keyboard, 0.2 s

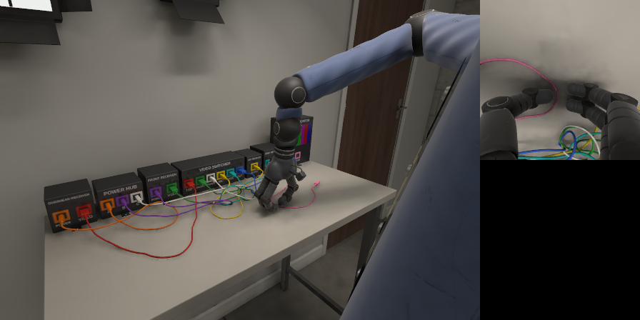R 119 415 750, -6 99 9, -82 0 -58, 19, tips 0 -22 159, 15 20 160, -15 20 160. Base. Camera 423, 0 33 95, 100 0 0

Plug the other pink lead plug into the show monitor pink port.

> d3 w2 z8 thumb 0 -3 0 index 0 3 0 middle 0 3 0
